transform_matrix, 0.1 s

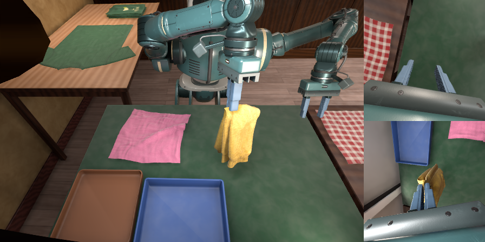R 524 30 1120, 30 0 -96, -91 -29 -28, 4. L 368 355 941, 35 1 -94, 3 -100 0, 50. Base. Camera 891 -64 1448, -69 -6 -73, -5 100 -3
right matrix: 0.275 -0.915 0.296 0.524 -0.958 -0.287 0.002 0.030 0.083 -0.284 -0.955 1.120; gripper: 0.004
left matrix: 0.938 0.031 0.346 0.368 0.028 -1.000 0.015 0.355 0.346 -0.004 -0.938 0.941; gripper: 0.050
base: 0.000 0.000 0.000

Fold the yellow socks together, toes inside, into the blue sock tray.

right matrix: 0.157 -0.919 0.361 0.560 -0.979 -0.192 -0.063 -0.009 0.127 -0.343 -0.931 1.124; gripper: 0.000
left matrix: 0.938 0.032 0.344 0.368 0.028 -0.999 0.015 0.355 0.344 -0.005 -0.939 0.941
